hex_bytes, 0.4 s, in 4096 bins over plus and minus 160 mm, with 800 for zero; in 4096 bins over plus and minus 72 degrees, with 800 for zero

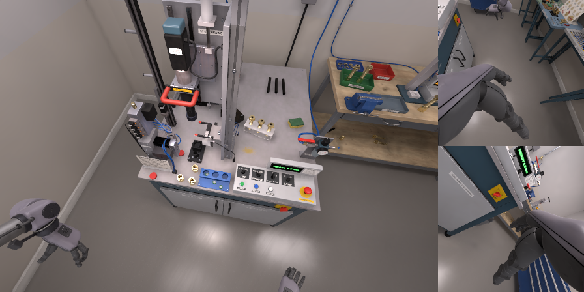R 326 1049 -112, 49 87 4, 36 -24 90, 96, tips 15 -12 123, 26 105 124, 5 106 125, -16 106 122, -40 102 103. L -559 757 -17, -37 70 -61, -90 -44 4, 96, tips 15 12 123, 26 -105 124, 5 -106 125, -11 -40 66, -27 -37 60. Base. Head 11 59. Camera 1884, 0 85 52, 100 0 0

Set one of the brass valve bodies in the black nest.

800800800800800800000800800800800800800800800800800800800800800800800800800800800800000800800800800800800800800800800800800800800800971636805800800
